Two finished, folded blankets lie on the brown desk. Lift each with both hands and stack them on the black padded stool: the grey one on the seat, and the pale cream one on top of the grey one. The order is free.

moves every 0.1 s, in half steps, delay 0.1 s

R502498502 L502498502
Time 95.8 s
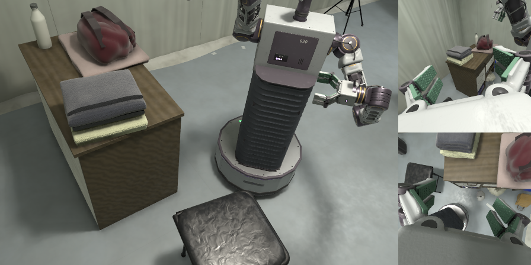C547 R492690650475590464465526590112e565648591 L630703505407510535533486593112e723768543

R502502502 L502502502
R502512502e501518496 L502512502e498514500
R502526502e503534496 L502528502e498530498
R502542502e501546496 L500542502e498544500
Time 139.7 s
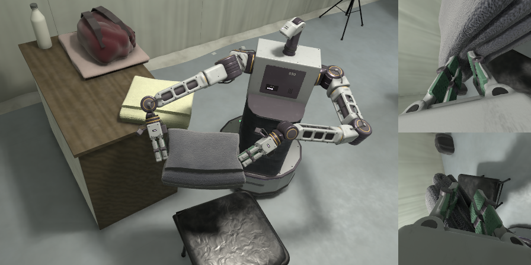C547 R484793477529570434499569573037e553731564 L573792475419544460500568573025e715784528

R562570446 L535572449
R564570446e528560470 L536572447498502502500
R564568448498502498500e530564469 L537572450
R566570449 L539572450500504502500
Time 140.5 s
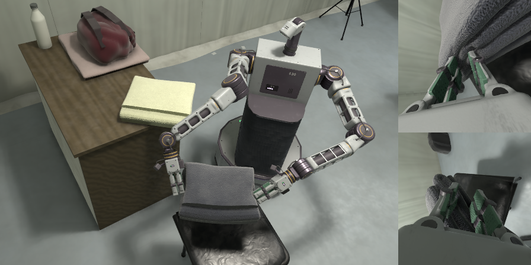C547 R504826456526570433502569573037e563751555 L594825451418544463503568573026e722796533

R569568457 L539572454500504502500
R569568457499504496500e520568489 L539572454500506500500
R568570459499504496500e518572491 L537574454500506500500
R564572461499504496500e507570495 L530576459
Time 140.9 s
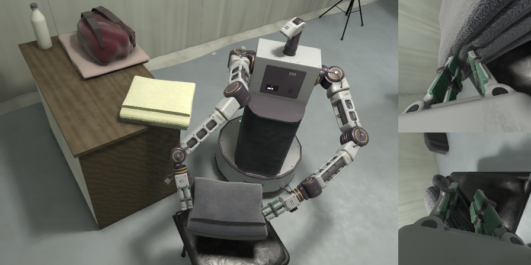C547 R515842448524570433504569573037e567763553 L605841439417543466506568573026e717806536

R555572467 L522578469500504502500
R545568476498502498500 L512574480
R531562485e489570504 L499568494
R524554492e484568507 L491560503
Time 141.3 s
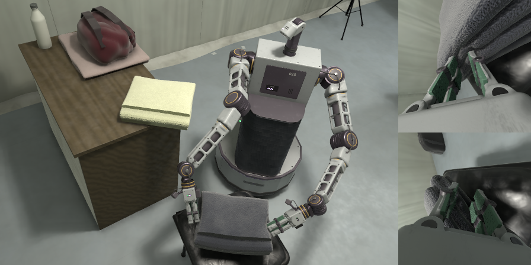C547 R523859442522570432506568573038e566775553 L612858432415543468507568573027e707812537

R519548497e480558511 L486550508
R517536497 L484540509
R517524497 L484530509
R519516497 L484522509
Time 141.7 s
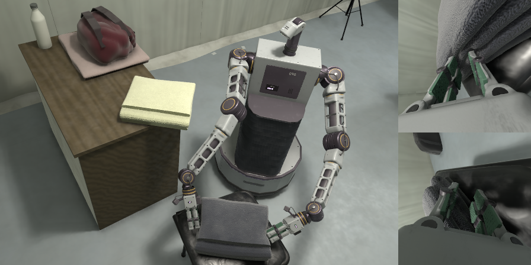C547 R523870442522570432506568573037e563784554 L613869431415542468506568573027e700814538

R519506497 L484512509500502498500
hold
hold
hold
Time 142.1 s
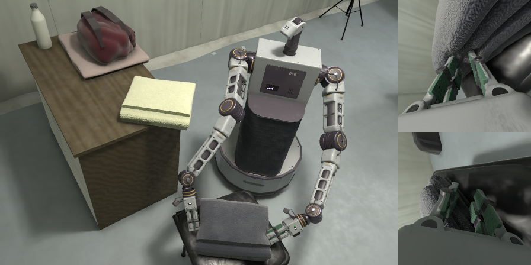C547 R523872442522570432507569572037e562785555 L613871431415542467506568573027e698814538

hold
R517496497
hold
hold
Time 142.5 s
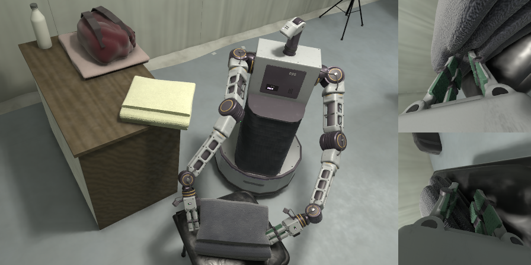C547 R523872442522570432507569572037e562785555 L613871431415542467506568574026e698814538

hold
L484498511
hold
R516494499498498498500
